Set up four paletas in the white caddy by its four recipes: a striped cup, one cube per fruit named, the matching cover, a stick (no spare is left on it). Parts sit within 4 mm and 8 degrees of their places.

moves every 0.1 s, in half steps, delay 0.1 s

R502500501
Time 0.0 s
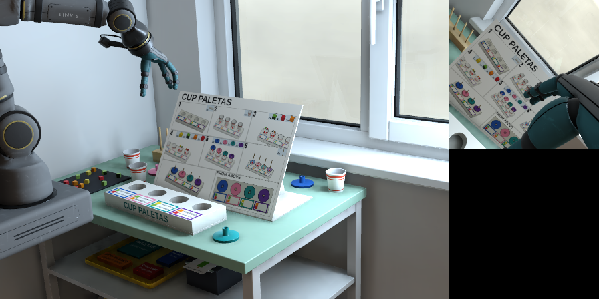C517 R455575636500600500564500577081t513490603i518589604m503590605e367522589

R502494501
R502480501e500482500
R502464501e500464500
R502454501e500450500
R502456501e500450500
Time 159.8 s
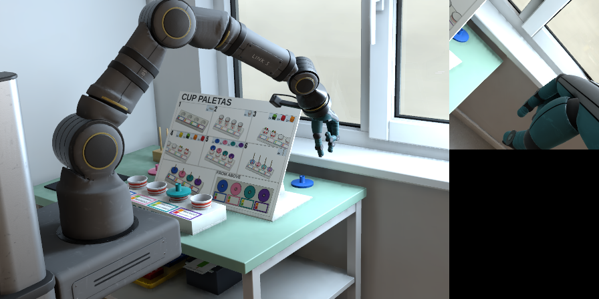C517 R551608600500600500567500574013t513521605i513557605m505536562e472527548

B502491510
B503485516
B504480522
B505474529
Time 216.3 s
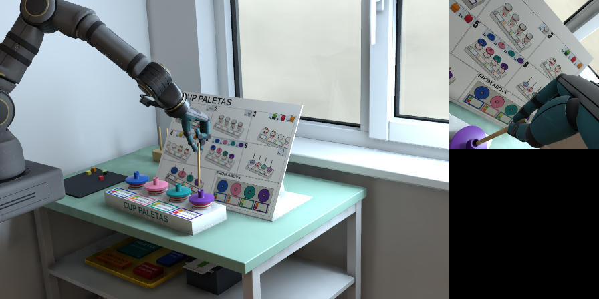C517 R477610628503600502582496558000t513531604i514546605m505537558e393524632

R500516500
R499518502
R502522501
R500530500
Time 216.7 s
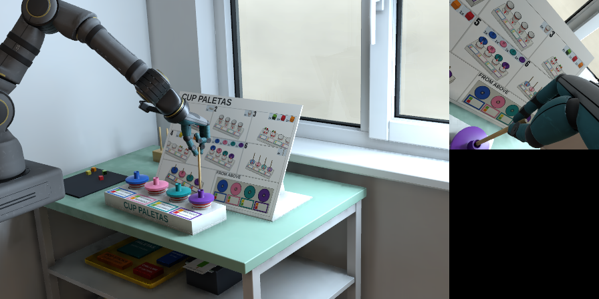C517 R477613628505600503582494557000t513531604i514546605m505537558e394525631

R500544500
R500556500
R502562501
R502560501
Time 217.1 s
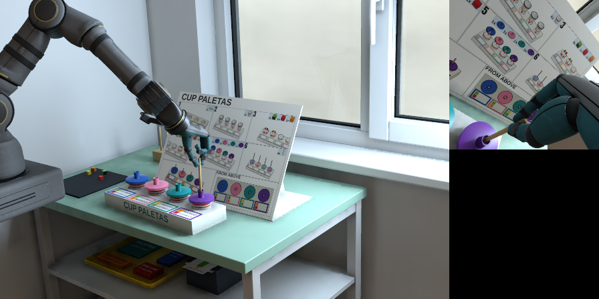C517 R478621628505600503582494558000t513531604i514546605m505537558e398528632

R500550500
R500538500
R500524500
hold
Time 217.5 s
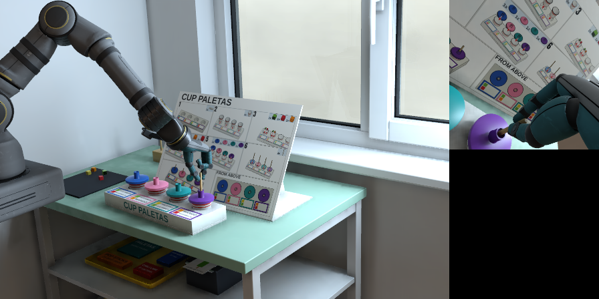C517 R478630628505600503582494557000t513531604i514546605m505537558e402532632

R500502500
hold
hold
Rt500501500i500498500
Rt500499500i500499500
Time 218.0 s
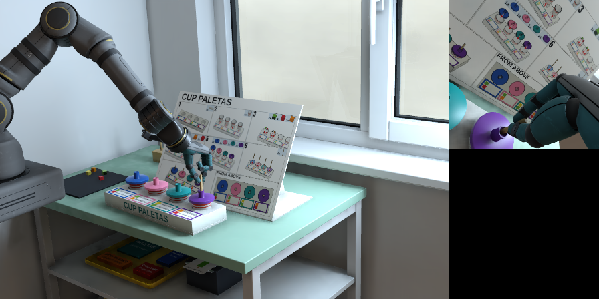C517 R478631628505600503582494557000t513531604i514546605m505537558e403533633

Ri500501500
Rt500499500i500502500
Rt500498500i500503500
Rt500497500i499503500
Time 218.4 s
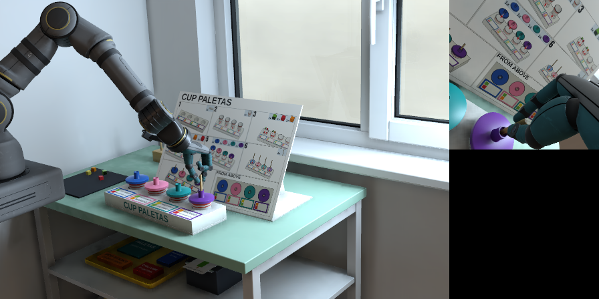C517 R478631628505600503582494557000t513530604i514547606m505537558e403533633

Rt500496500i499505500m500500501
Rt500498500m500500502
Rt500498500
Rm500500502
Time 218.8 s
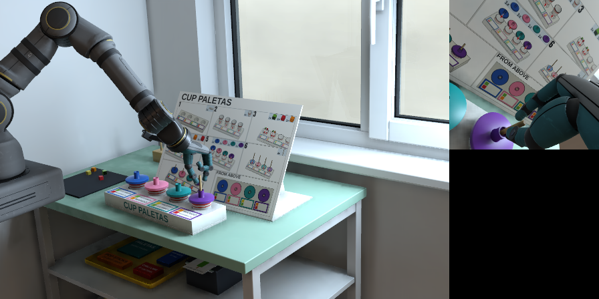C517 R478631628505600503582494557005t512526604i513552606m505537559e403533633

Rm500500502
hold
Rm500500502
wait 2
R499468502t500498500i500503499
R496438510500498500500
R481420533499496502500i500502500
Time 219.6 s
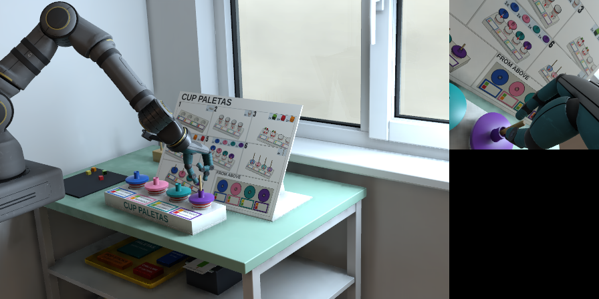C517 R478630628505600503582494557007t512525604i513553605m505537562e402532632

R465428563
R448448590499494502500
R441470605499494502500e431464511
R438488610499494502500e440474512
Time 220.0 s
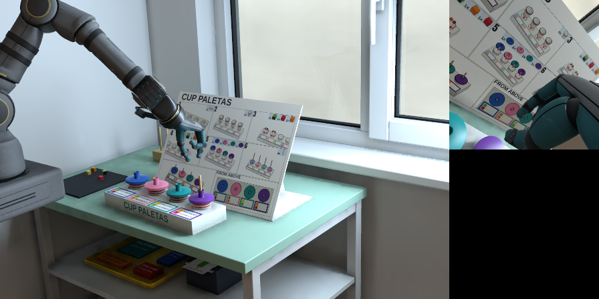C517 R472617637504600503580495559010t512524604i513555605m505537562e391523632

R437496611501494503500
R437500611501494503500
R434500612499494502500
R436500613499494502500
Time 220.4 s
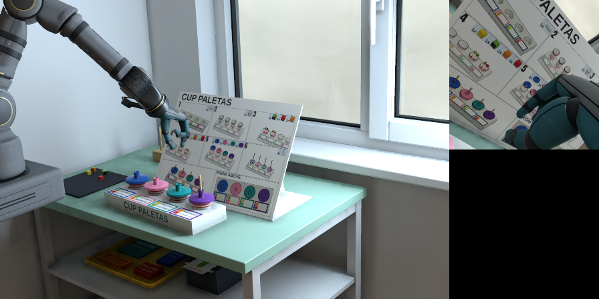C517 R461615657503600503578496562010t512524604i513555605m505537562e381519634

R436500613499494502500
R437502611499494502500
R438502612499494502500
R446500615499494502500
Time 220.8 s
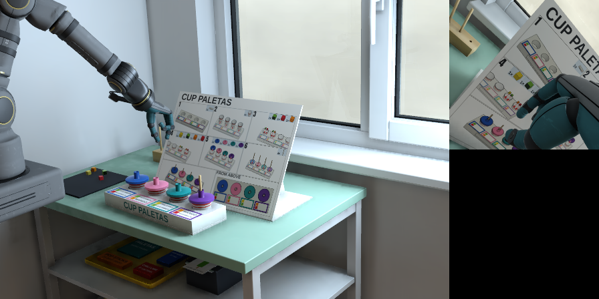C517 R449616676502600502576497565010t512524604i513555605m505537562e375518636

R457500620499494502500
R471500624499494502500
R486500626502494501500e468552588
R504500628502494501500e477566589
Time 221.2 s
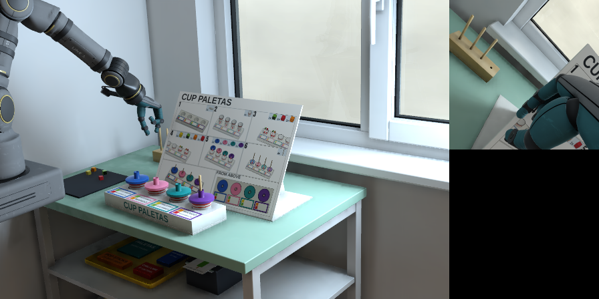C517 R441616697501600501574498568010t512524604i513555605m505537562e370521645

R521500627502494501500
R535502624500494500500
R544502620500494500500
R550506615
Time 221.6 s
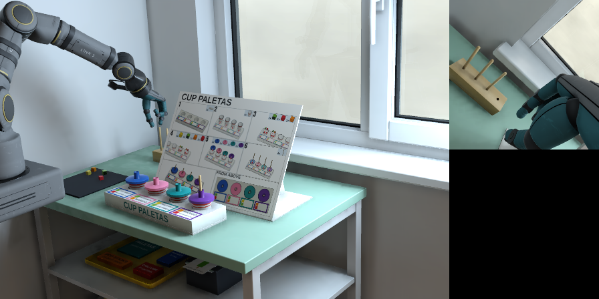C517 R443616720501600501571499571010t512524604i513555605m505537562e367535661

R549510606502496501500
R541520588502496501500
R532524565502496501500
R520518536
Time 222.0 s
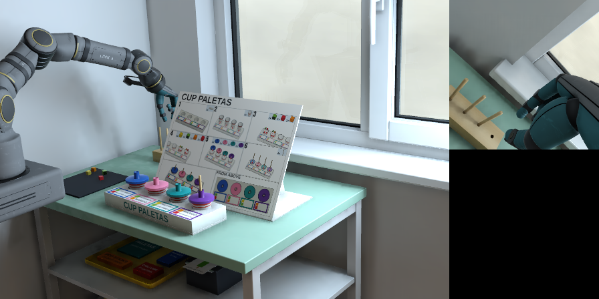C517 R450618740500600499569500573010t512524604i513555605m505537562e376553670

R512508515
hold
hold
hold
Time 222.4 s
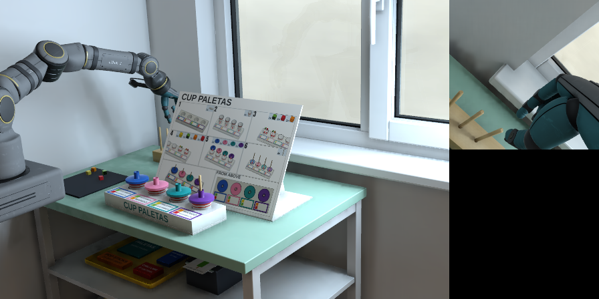C517 R452620745500600500568500573010t512524604i513555605m505537562e381559671

hold
hold
R502498497
R503498495
hold
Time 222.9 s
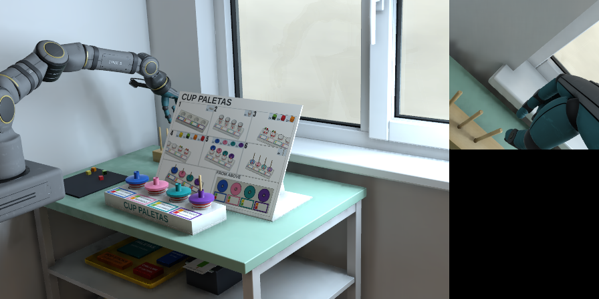C517 R453620744500600500568500573010t512524604i513555605m505537562e381559670

hold
hold
R500526500
R499552502
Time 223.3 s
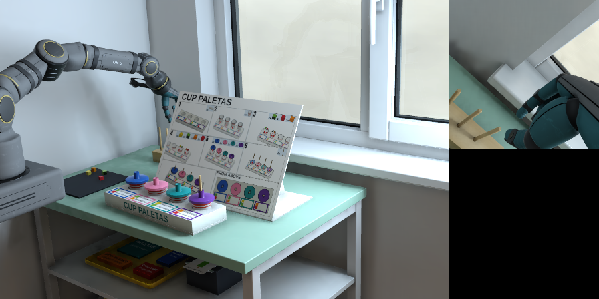C517 R453620744500600500568500573010t512524604i513555605m505537562e381559670

R499566502
R500558500
R501536498
hold
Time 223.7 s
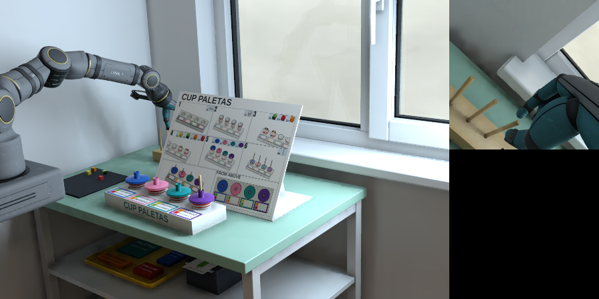C517 R453631744500600500568500573010t512524604i513555605m505537562e382563671

hold
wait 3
R498498499
hold
hold
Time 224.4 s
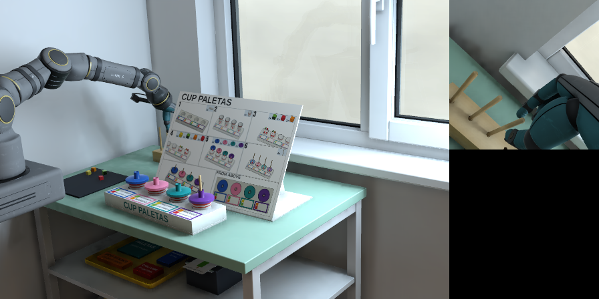C517 R453632744500600500568500573010t512524604i513555605m505537562e382564671

R500500500
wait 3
Rt500504500i500494500
hold
Rt500504500i500494500
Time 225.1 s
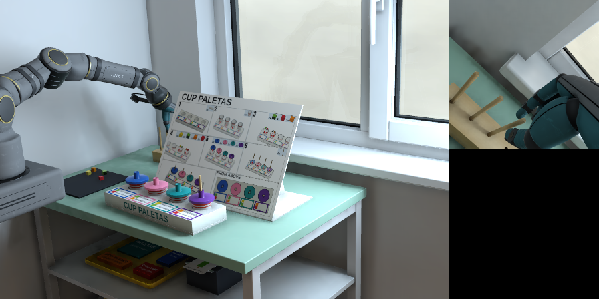C517 R452632744500600500568500573007t512525604i513552606m505537562e382564671

Rt500504500i500496500
Ri500497500
Rt500504500
Rt500501500i500497499m500500499
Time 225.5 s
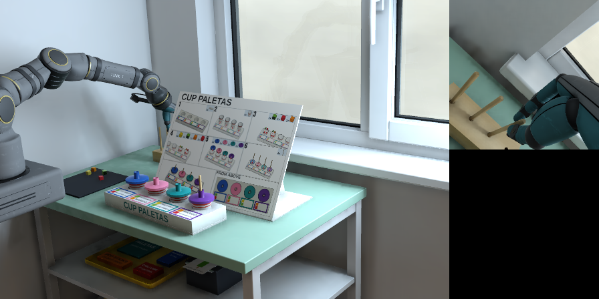C517 R452632744500600500568500573000t513530604i513547606m505537562e382564671

Ri501496499
Rt501501499i501496499m500500498
hold
hold
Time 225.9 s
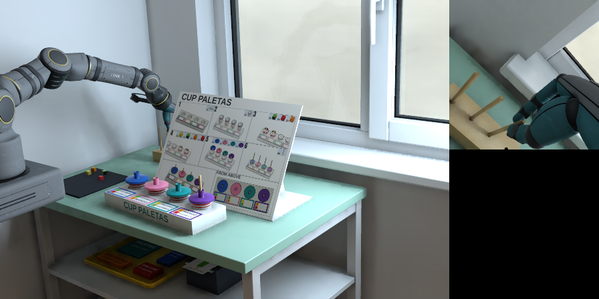C517 R452632744500600500568500573000t513529604i514546605m505537561e382564671

Rt500504499i500497499m500500499
R501492498i500496499m500500498
R501466498m500500498
R499432497t500504499m500500498e490472501
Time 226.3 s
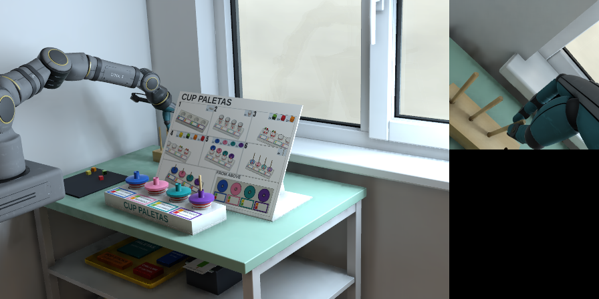C517 R452632744500600500568500573000t513530604i514545605m506537560e382564671

R497402486500498500500
R492386471498496499500
R485394441498494499500
R479414413500492500500
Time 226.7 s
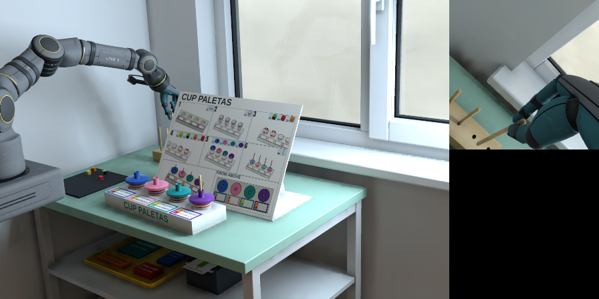C517 R452615741500600500567500574000t513530604i514545606m506537558e379555670

R472440390499492502500
R467462377499494502500e455394436
R465476372497494501500
R466484370497494501500
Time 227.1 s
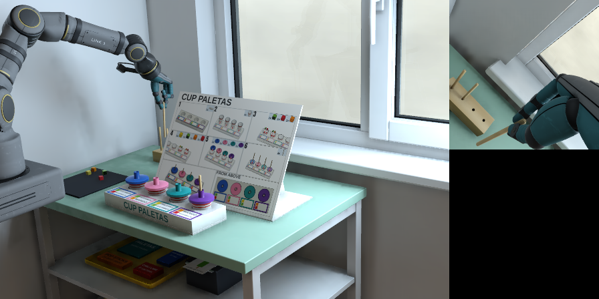C517 R448605725500600501564499577000t512530604i514545606m506537558e371535661

R470488368497492501500
R476490366
R486492366499494502500
R497492366499494502500
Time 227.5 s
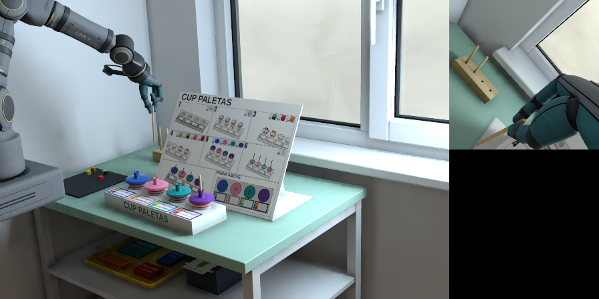C517 R442602702501600501561499579000t512530604i514545606m506537558e367520645

R513494367499492502500
R529494369497492501500
R543496373497494501500e516494467
R554498378497494501500
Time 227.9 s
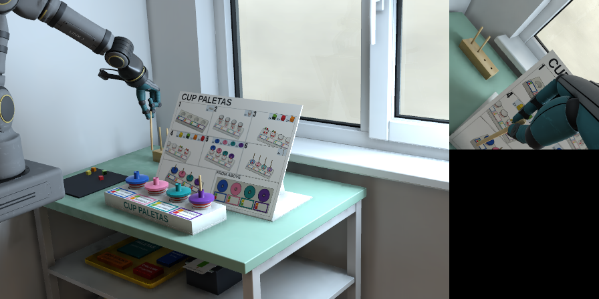C517 R444601676501600501557499582000t512530604i514545606m506537558e369514629

R562502380499494502500
R565504383499494502500
R563514386499494502500
R556526396498494499500
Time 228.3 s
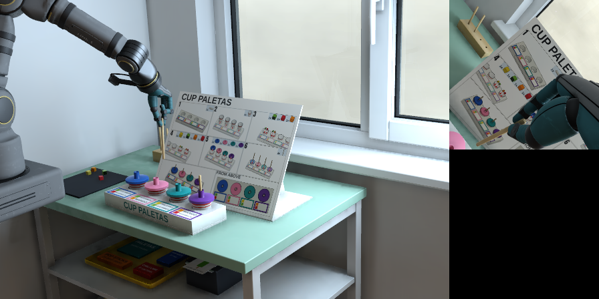C517 R455601655500600500554500584000t512530604i514545606m506537558e374515629

R543540421498494499500
R530548448
R516538475
hold
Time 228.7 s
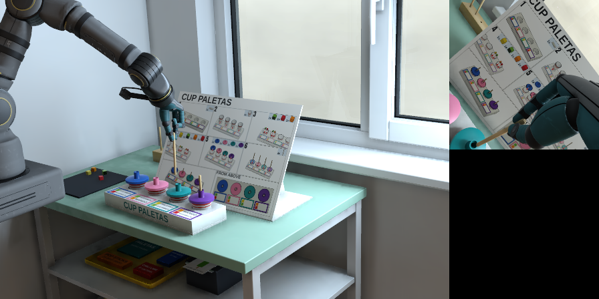C517 R462607642500600500551500586000t512530604i514545606m506537558e385520632

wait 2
R500500500
hold
R500502500506500499500
R499504502508500498500
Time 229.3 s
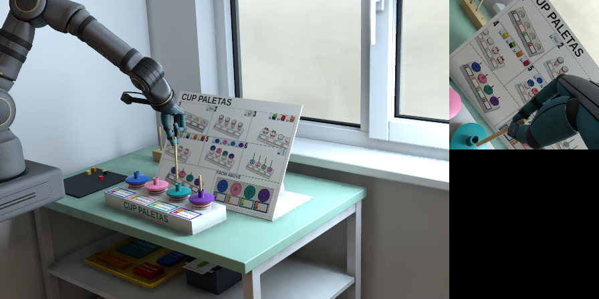C517 R463609641500600499551501586000t512530604i514545606m506537558e387521633

R499504502511500498500
R499502502511500498500
R499506502t502504499
R499512502
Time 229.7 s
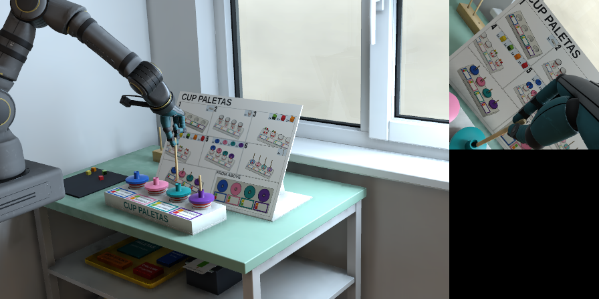C517 R462610641501600505551495586000t512530604i514545606m506537558e388521631

R500520500
R502522501
R502526501
R500530500e518516513
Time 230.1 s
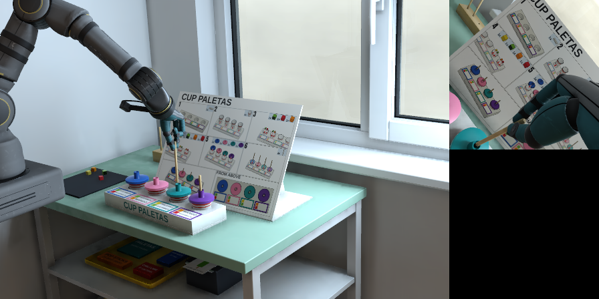C517 R462613641502600507551493586000t514530604i514545606m506537558e390522632

R500544500
R500554500
R502562501
R500560500
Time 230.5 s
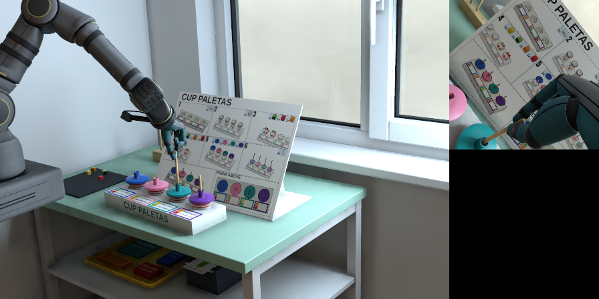C517 R462620641502600507551494586000t514530604i514545606m506537558e394526634

R500552500
R500538500
R500522500
Rt500503499
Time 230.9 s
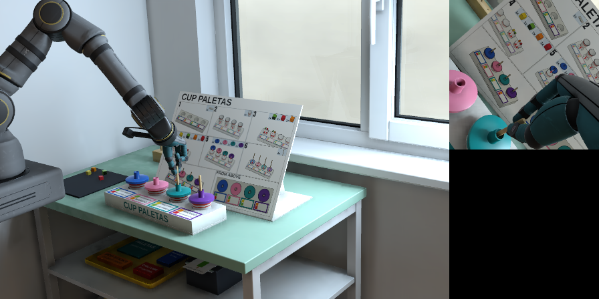C517 R462629641502600507551493586000t514530604i514545606m506537558e399530636

hold
hold
hold
hold
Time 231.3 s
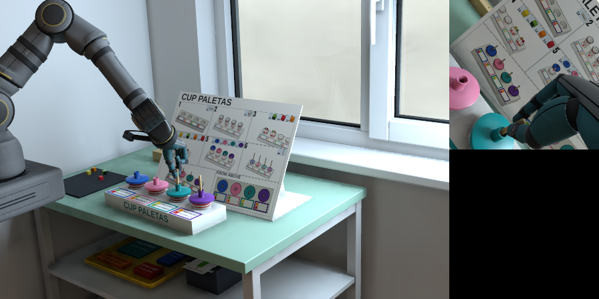C517 R462631641502600507551493586000t513530604i514545606m506537558e399531636

R501500503
hold
hold
hold
Rt500503499i501497499
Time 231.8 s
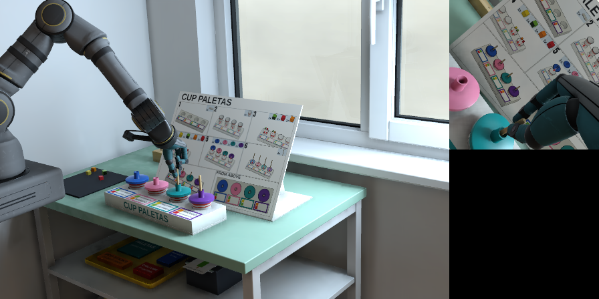C517 R462631642502600507551493586000t513530604i514545606m506537558e399531636

Rt500501500i500499500
Rt500499500i500501500
Rt500498500i500501500
Rt500498500i500502500
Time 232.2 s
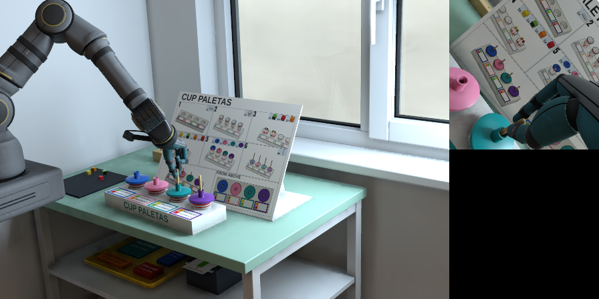C517 R462631642502600507551493586000t513529604i514546606m506537558e399531636

Rt500497500i499503500
Rt500496500i499506500m500500501
Rt500498500i499506499m500500502
Rm500499503
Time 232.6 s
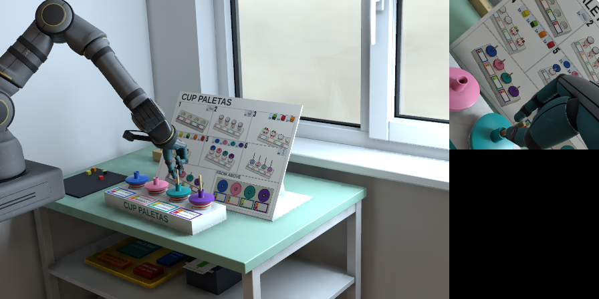C517 R462631642502600507551493586005t513526604i513550606m506537558e399531636

Ri500502500
Rm500500502
hold
hold
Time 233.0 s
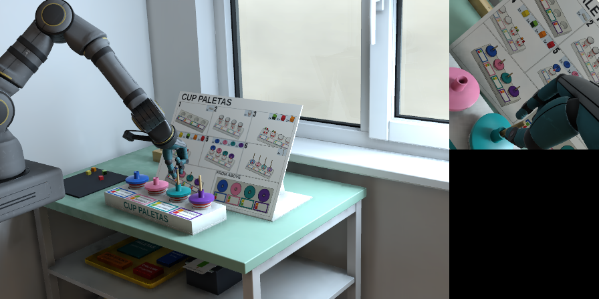C517 R462631642502600507551493586007t513525604i513553605m506536561e399531636

R499468502t500498500i500502500m500500501
R497438508502500501500
R482420531501502503500
R467424560502504504500
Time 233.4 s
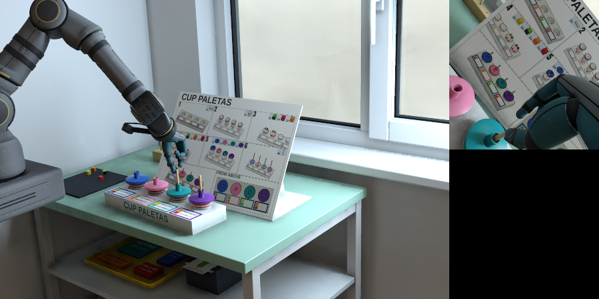C517 R462624642502600507551493586009t513524604i513555605m506536562e397528635

R450442587501506506500
R443460601503506507500e428464497
R439478608503506507500e438474501
R439486611503506507500
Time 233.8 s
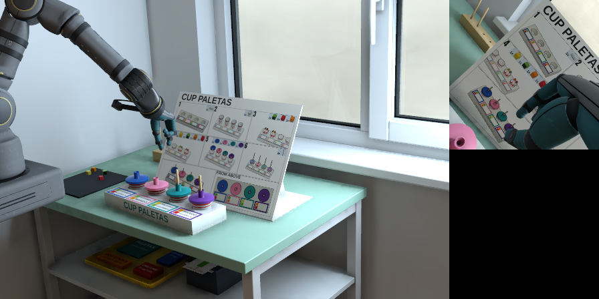C517 R453614658499600508554494584009t513524604i513555605m506536562e384520633

R444492614503506507500
R451492615501506506500
R459494621501506506500
R470494623503506507500
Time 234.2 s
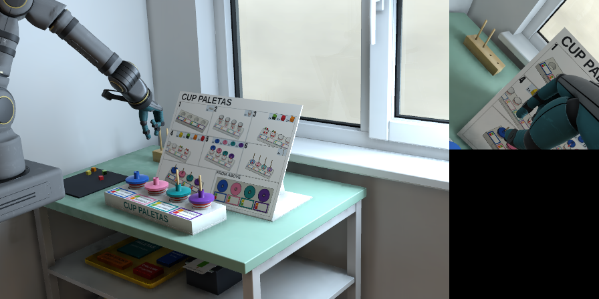C517 R444613675496599509558495582009t513524604i513555605m506536562e376517634

R482496626503506507500
R495498627503506507500
R506498629501506506500
R515498626502506504500e501552577
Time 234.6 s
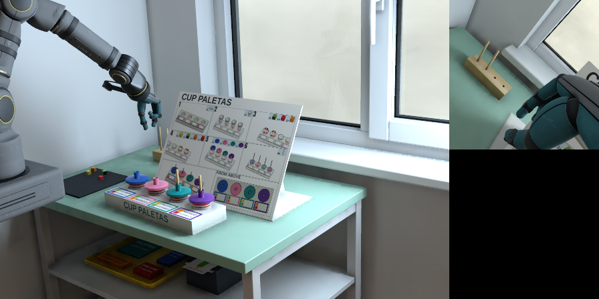C517 R440612700492599510561497579009t513524604i513555605m506536562e374520642

R520498626504506505500e503562578
R525498625504506505500
R527500626504506505500
R528504624504506505500
